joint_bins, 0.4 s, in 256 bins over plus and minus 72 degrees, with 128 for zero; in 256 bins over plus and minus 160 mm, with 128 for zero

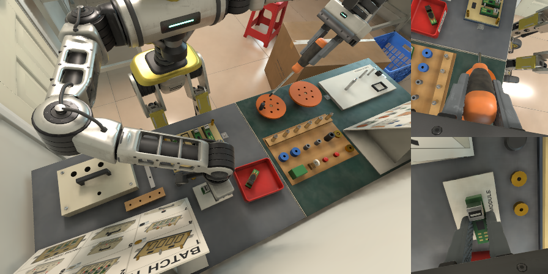R joints 95 24 -106 84 -84 76 -28, 490 -95 854, 0 0 -100, -100 5 0, 19. L joints 96 75 -66 108 127 -100 -51, 350 271 1086, -4 -49 -87, -100 8 0, 29. Torso joints 359. Base. Camera 606 -212 1451, -40 26 -88, 48 88 5

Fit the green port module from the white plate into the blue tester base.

140 137 126 157 132 128 196 0 128 128 128 128 128 128 128 3 127 128 128 128
